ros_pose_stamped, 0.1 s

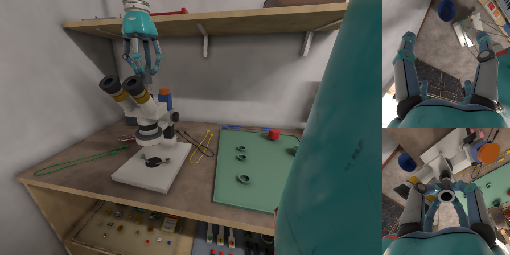R 490 -330 327, 1 -1 -100, -81 -58 0, 26, tips 0 -19 123, 19 0 123, 0 20 123, -20 0 123. L 374 302 486, -5 0 -100, 28 -96 -2, 126, tips 0 73 123, 73 0 123, 0 -73 123, -73 0 123. Base. Head -53 24. Camera 132 -74 343, 55 -73 -41, -80 -61 0
right_pose: {position: {x: 0.4896, y: -0.3301, z: 0.3274}, orientation: {x: 0.889, y: -0.457, z: 0.007, w: 0.004}}
right_gripper: {position: 0.0256}
right_thumb: {thumb_x: 0.0000, thumb_y: -0.0188, thumb_z: 0.1226}
right_index: {index_x: 0.0192, index_y: 0.0000, index_z: 0.1226}
right_middle: {middle_x: 0.0000, middle_y: 0.0202, middle_z: 0.1230}
right_ring: {ring_x: -0.0198, ring_y: 0.0000, ring_z: 0.1225}
left_pose: {position: {x: 0.3736, y: 0.3025, z: 0.4857}, orientation: {x: -0.990, y: -0.139, z: 0.023, w: 0.006}}
left_gripper: {position: 0.1261}
left_thumb: {thumb_x: 0.0000, thumb_y: 0.0727, thumb_z: 0.1231}
left_index: {index_x: 0.0728, index_y: 0.0000, index_z: 0.1231}
left_middle: {middle_x: 0.0000, middle_y: -0.0728, middle_z: 0.1231}
left_ring: {ring_x: -0.0728, ring_y: 0.0000, ring_z: 0.1231}
base: {forward: 0.0000, left: 0.0000, turn_left: 0.000}
head: {pan: -0.919, tilt: 0.420}

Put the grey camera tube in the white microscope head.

right_pose: {position: {x: 0.4912, y: -0.3284, z: 0.3233}, orientation: {x: 0.889, y: -0.457, z: 0.008, w: 0.010}}
right_gripper: {position: 0.0108}
right_thumb: {thumb_x: 0.0000, thumb_y: -0.0063, thumb_z: 0.1163}
right_index: {index_x: 0.0003, index_y: 0.0000, index_z: 0.1126}
right_middle: {middle_x: 0.0000, middle_y: 0.0002, middle_z: 0.1129}
right_ring: {ring_x: -0.0010, ring_y: 0.0000, ring_z: 0.1126}
base: {forward: 0.0001, left: -0.0002, turn_left: 0.000}
